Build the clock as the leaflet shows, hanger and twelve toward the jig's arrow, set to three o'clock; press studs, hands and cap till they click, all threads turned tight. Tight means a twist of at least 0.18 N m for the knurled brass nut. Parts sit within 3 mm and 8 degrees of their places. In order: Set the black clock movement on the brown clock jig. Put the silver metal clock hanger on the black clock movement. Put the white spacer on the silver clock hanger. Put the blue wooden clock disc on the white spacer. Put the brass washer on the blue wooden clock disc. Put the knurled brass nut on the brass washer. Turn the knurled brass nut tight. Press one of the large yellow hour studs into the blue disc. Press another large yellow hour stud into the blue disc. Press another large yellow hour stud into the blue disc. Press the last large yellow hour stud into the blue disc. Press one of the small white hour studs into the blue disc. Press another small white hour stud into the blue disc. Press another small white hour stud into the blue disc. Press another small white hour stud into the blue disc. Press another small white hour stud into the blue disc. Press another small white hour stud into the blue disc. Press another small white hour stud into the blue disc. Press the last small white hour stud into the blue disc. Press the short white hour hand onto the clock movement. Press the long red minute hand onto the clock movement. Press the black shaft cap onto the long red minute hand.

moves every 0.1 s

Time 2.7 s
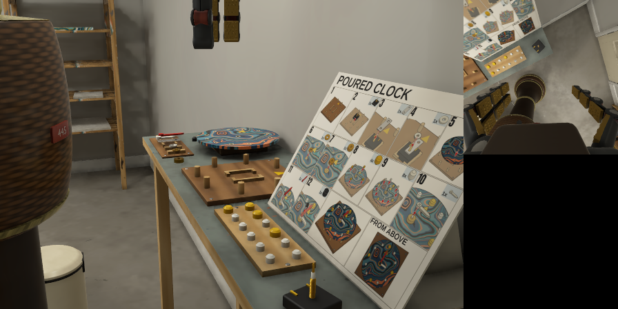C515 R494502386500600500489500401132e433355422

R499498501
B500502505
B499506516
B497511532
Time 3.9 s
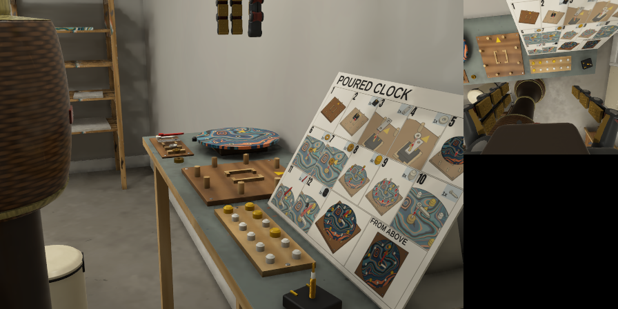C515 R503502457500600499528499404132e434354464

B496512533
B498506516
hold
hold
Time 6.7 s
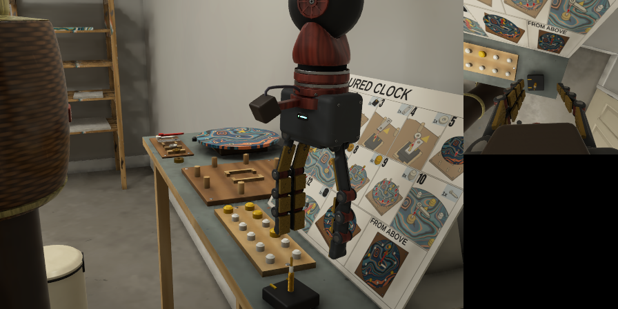C515 R524561387499600501556501417076e464412423

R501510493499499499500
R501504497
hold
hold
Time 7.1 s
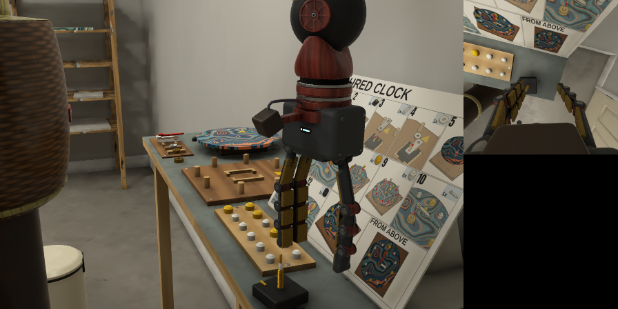C515 R525563385500600500556500417076e465415421

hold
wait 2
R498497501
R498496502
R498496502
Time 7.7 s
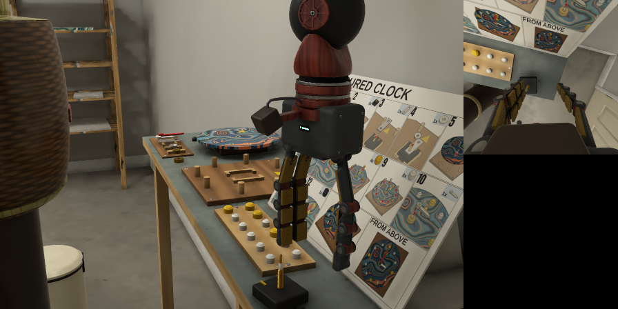C515 R525563385500600500556500417076e465415421

hold
hold
R498497500
R498491501
R496485502
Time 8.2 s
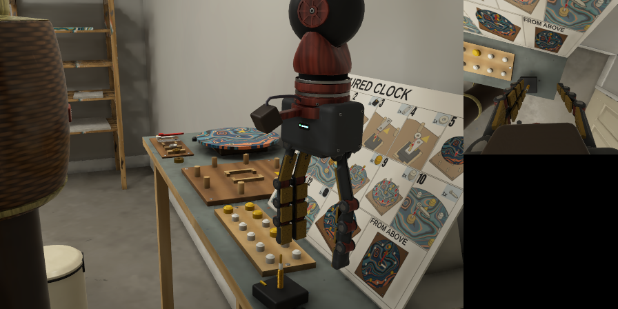C515 R525562385500600500556500417076e464414422

R488486507500501500500
R479493512500502500500
R476502514500502500500
R480507512500502500500
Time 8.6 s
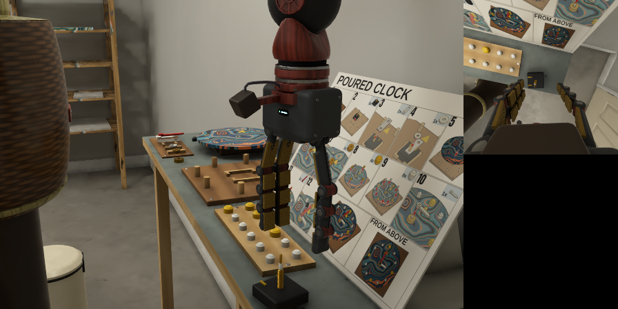C515 R518559389500600500555500416076e462407423

R487510507
R493509504500501500500
R497504501
R498500501
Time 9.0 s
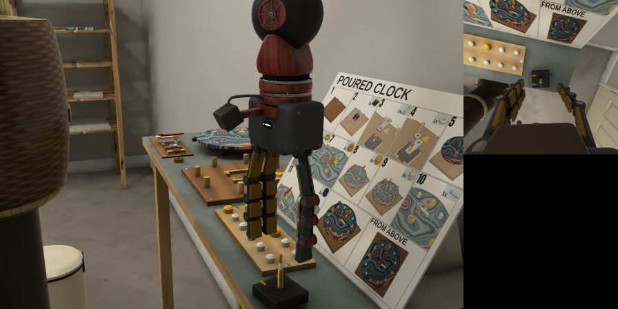C515 R515563391500600500553500415076e462409423

hold
hold
hold
R499507501
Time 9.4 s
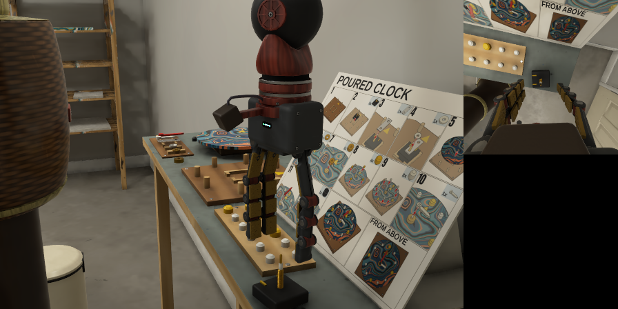C515 R515563391500600500553500415076e462409423

R499515501
R499523501500501500500
R500524500
R498524501
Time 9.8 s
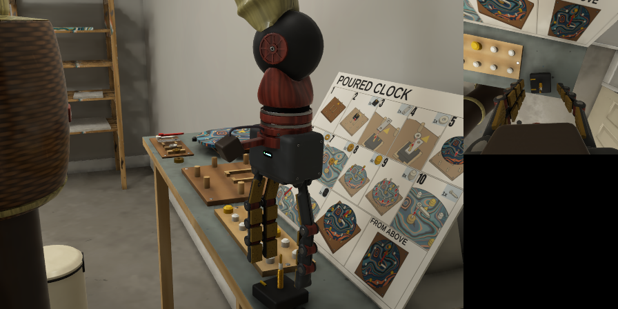C515 R515574391500600500552500415076e464416422

R498519501
R498512501
R498508501500500499470
R499503501
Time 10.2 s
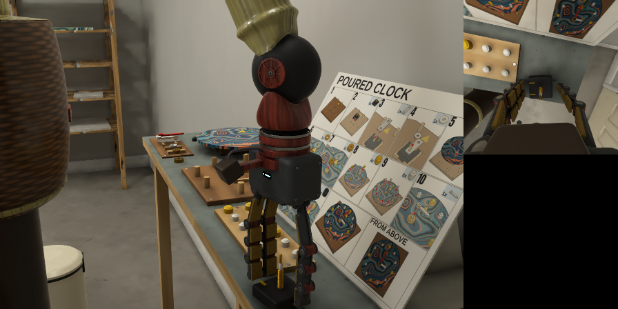C515 R515579391500600500552500415076e465422421

R498501501
hold
hold
hold
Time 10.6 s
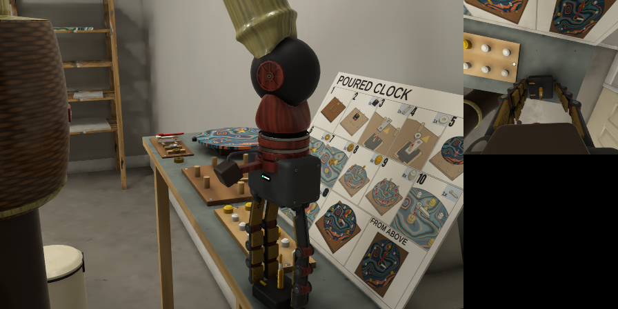C515 R515580391501600500552500415061e465422421

hold
hold
hold
hold
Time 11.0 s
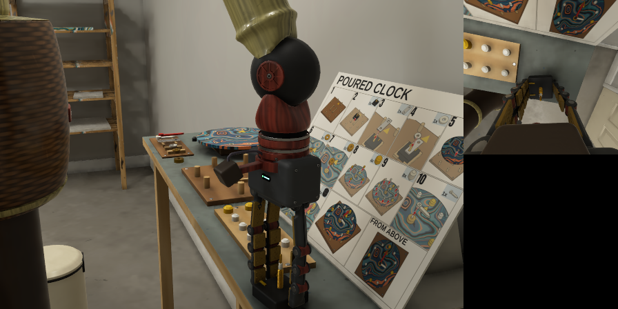C515 R515580391501600500552500415055e465422421

R499497501
R499490502
R499482504500502500500
R498476514500506500500
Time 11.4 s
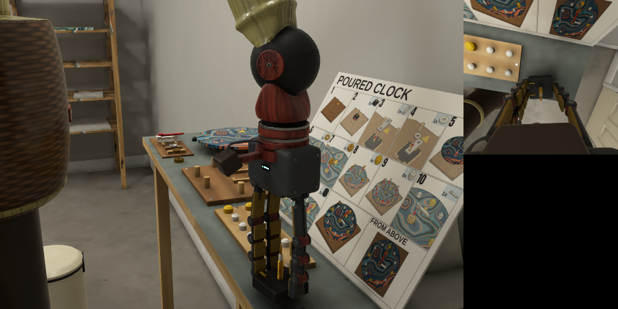C515 R515575392501600500551500414055e465419422

R497476525500510500500
R496482536500514501500
R497488542500517501500
R496493545500519501500
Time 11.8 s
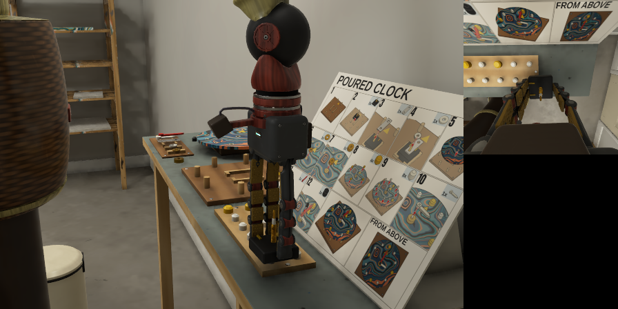C515 R514569408500600499531499405055e465410430

R496495545500519500500
R496496545501519500500
R495496545501519500500
R496495545501519500500
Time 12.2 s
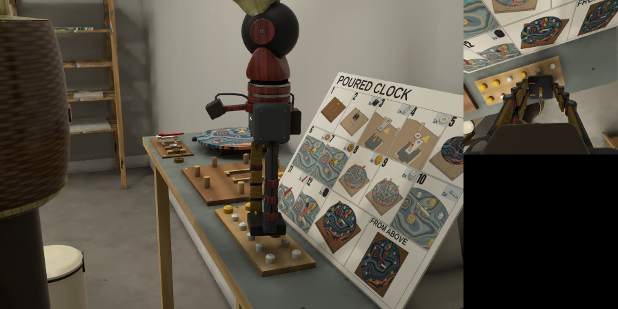C515 R512568426500600500503500400055e467406441

R496496546501519500500
R496496546500519500500
R496496545500518500500
R496496545501518500500
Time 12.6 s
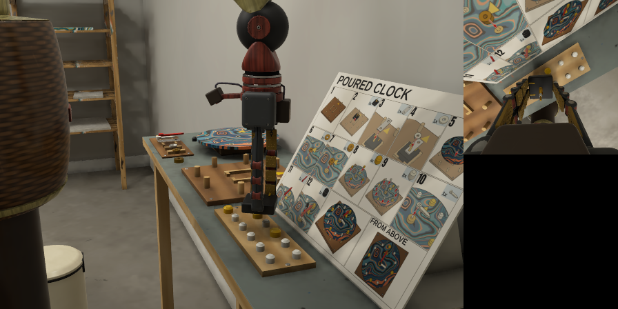C515 R511567445500600499476499403055e469403453

R495496545501519500500
R496496545500519499500
R496496545500519500500
R496496545501519500500
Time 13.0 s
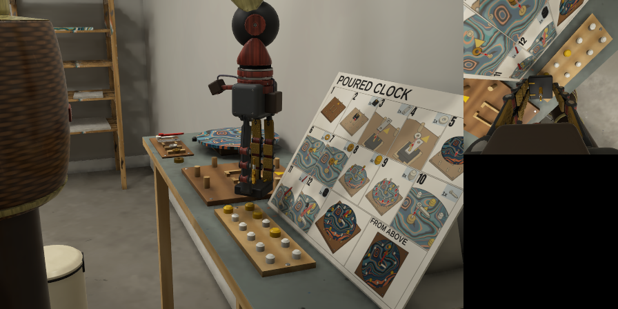C515 R509567464500600499450499413055e469401466

R496496545501519500500
R495497545501519500500
R496496545501519500500
R496496545501519500500
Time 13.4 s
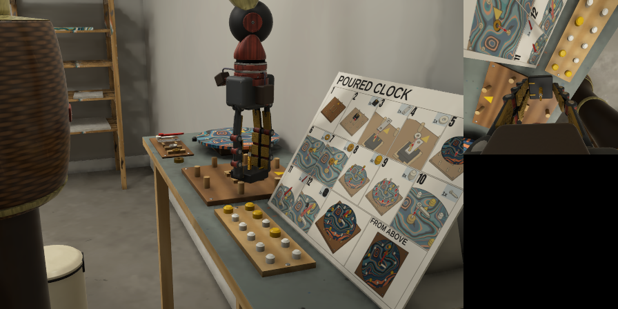C515 R508566483500600500428500430055e469399479

R496496545500519500500
R496497545500518500500
R497497544501518500500
R497499540501517500500
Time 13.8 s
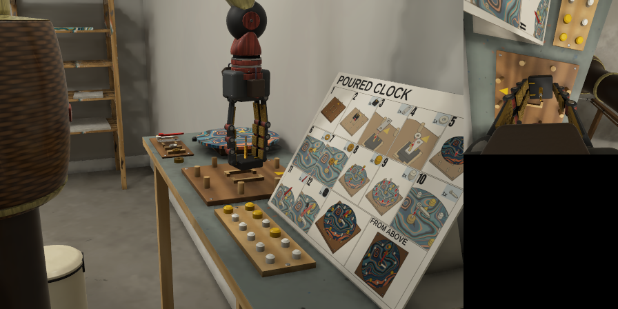C515 R507565502500600500412500452055e467399493

R497502536501516500500
R497506529501513500500
R497509523501510499500
R499510513500506499500
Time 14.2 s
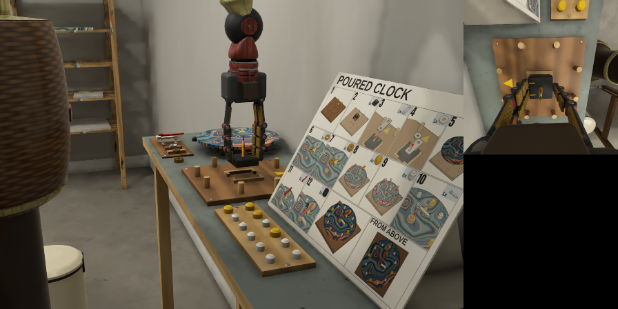C515 R506569514500600500405500468055e467402502

R499510504
R499506500
R499501499501500500500
hold
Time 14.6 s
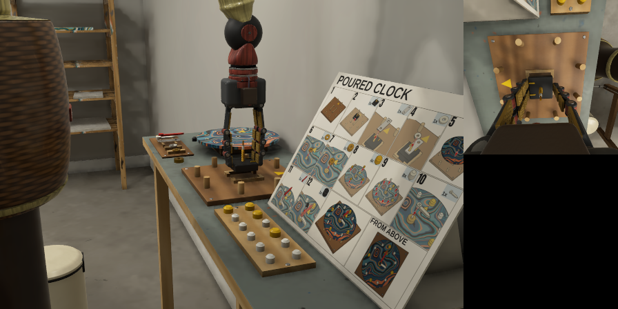C515 R506571515500600500405500469055e467405503

hold
hold
hold
R500499498
hold
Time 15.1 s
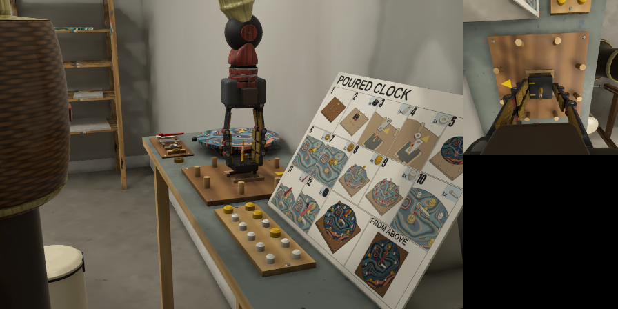C515 R506571515500600500405500469055e468405503

hold
hold
R499499499
R500500499500500499500
R500502499
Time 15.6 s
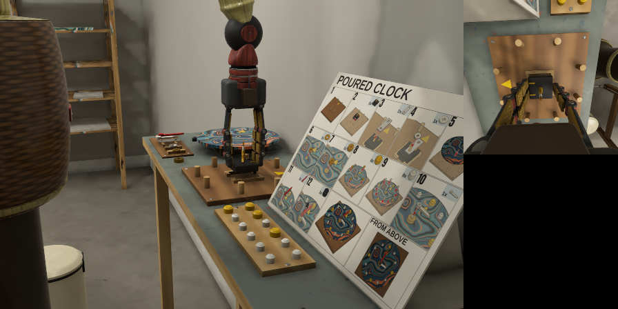C515 R506572514501600500405500469055e468405503

R500503499
R500504499
R499504499
R499504499
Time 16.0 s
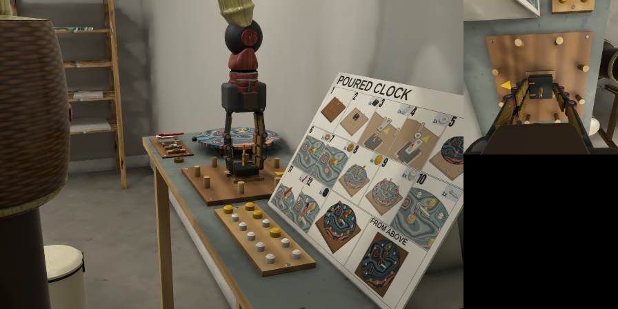C515 R506574514501600500405501469055e468407503

R499503499
R499503499
R499504499
R500503499
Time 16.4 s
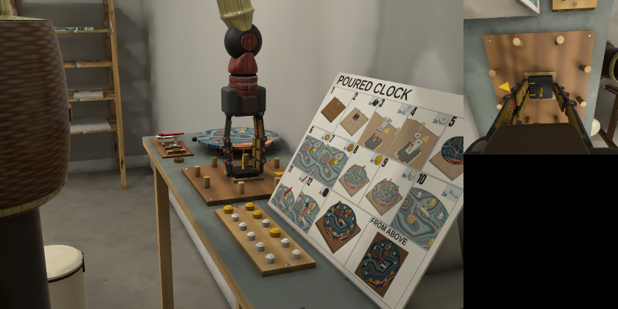C515 R506576514501600500405501469055e469409503

hold
R499498499
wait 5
R499499499500500500512
hold
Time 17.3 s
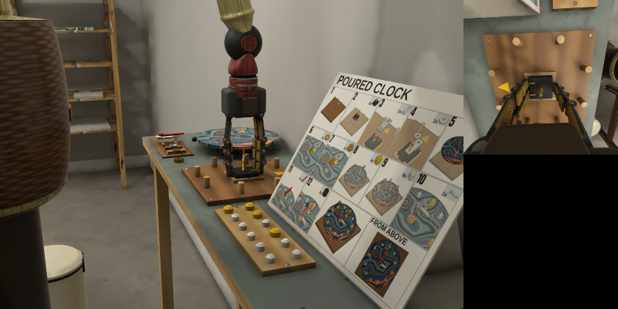C515 R506577514501600500405501469055e469410503

hold
hold
hold
hold
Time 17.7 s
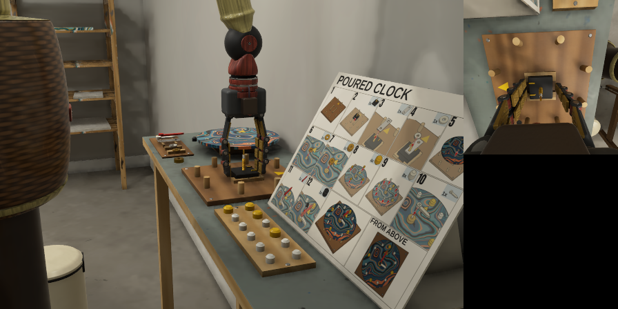C515 R506577514501600500405501469067e469410503

R499497500500500500515
R498491501
R497485505
R491483515
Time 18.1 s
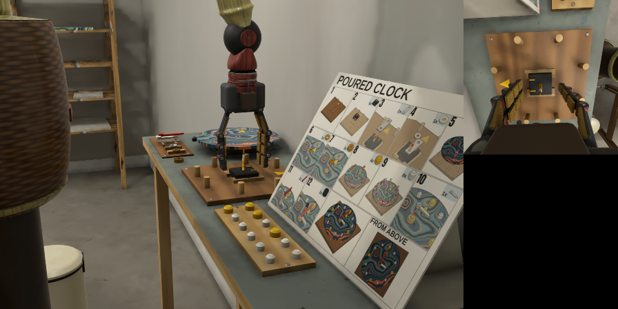C515 R505573516501600500405501469082e468407504

R484486526500499500500
R478491537
R477494544
R474497547501499500500
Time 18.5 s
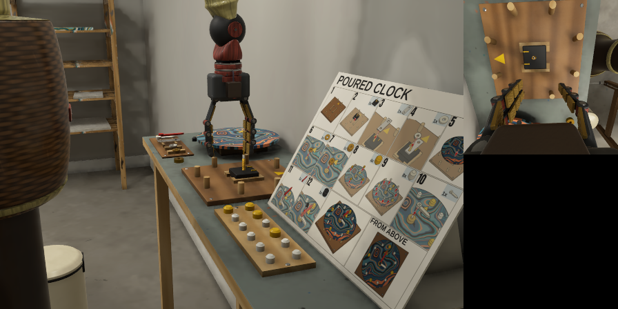C515 R498570530501600499405501468082e462403514

R473498547
R473498546501499500500
R474497546500499501500
R474497547500499501500
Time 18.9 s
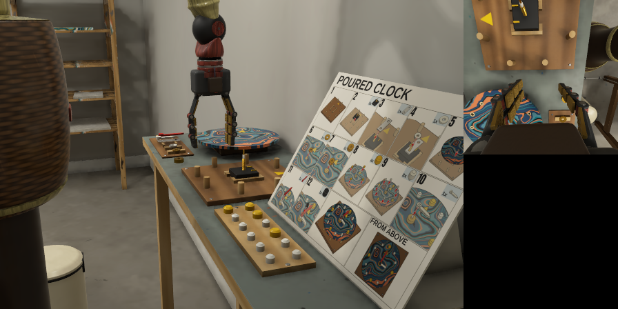C515 R485570552501600499406501466082e454403529

R474498547501499500500
R474498547501499500500
R474498547
R474498547501499500500
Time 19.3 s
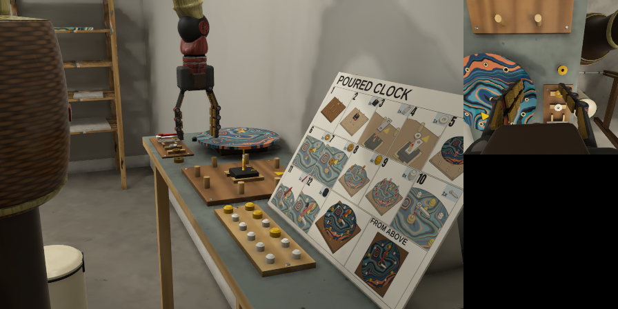C515 R474570573501600499406501465082e444404542

R474498546501498500500
R475497547
R474497546501499501500
R476499543
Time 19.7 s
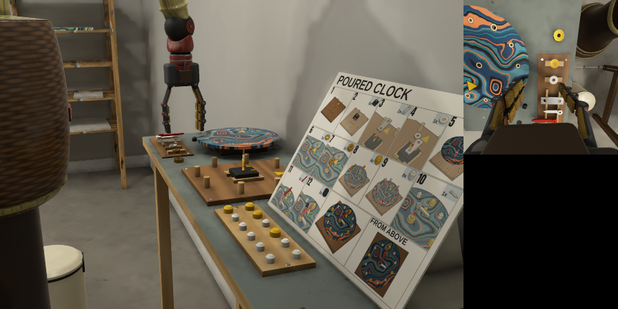C515 R463569592501600499407501463082e434406553

R479500538
R482500532501499500500
R485501526
R489502517
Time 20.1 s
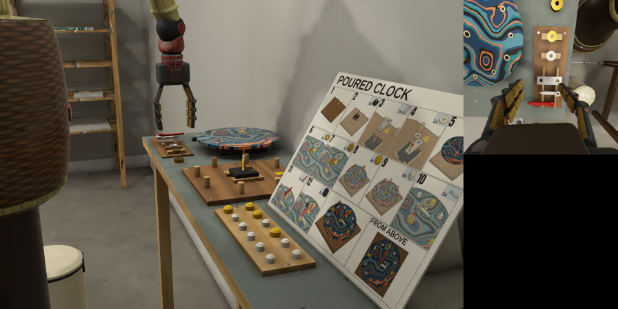C515 R456570606501600500407501463082e428410560

R494504509
R497502504
R499500501
hold
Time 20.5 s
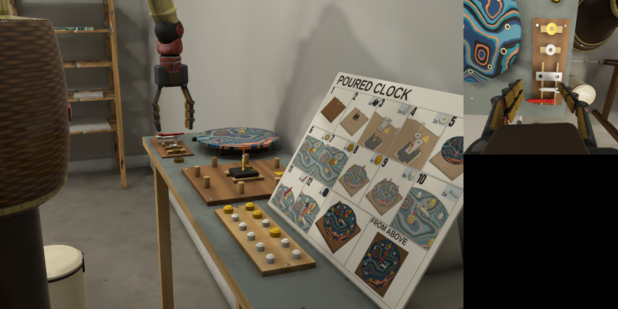C515 R455572608501600500407501463082e427412562

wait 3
R500498498
hold
hold
R499498498
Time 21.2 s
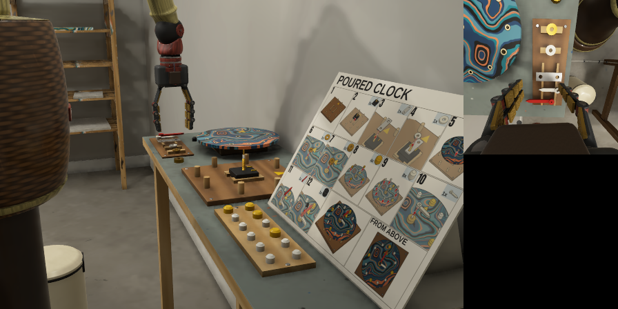C515 R455572607501600500407501463082e427412562

hold
hold
R499492499
R499486498
R496485493500502500500
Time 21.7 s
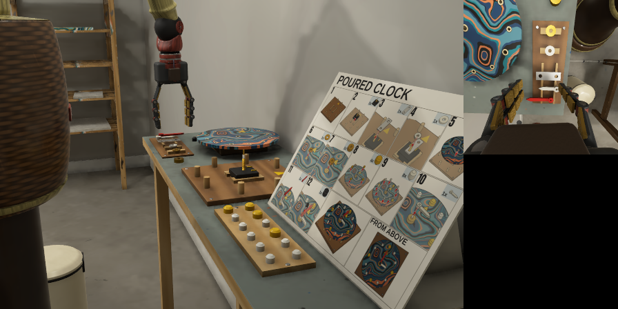C515 R455569607501600500407501463082e426410561

R493490486500504500500
R491499484500504500500
R492506486500504500500
R494510491
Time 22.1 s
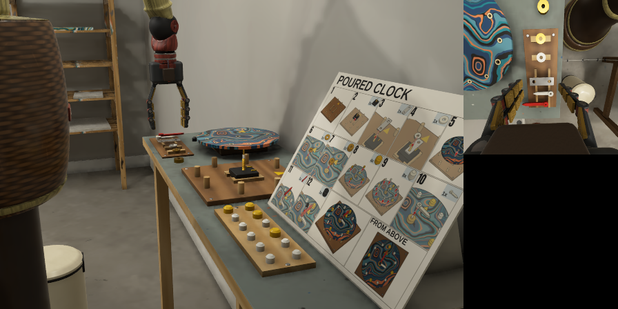C515 R452569602501600500405501468082e426407559

R498508496
hold
hold
hold
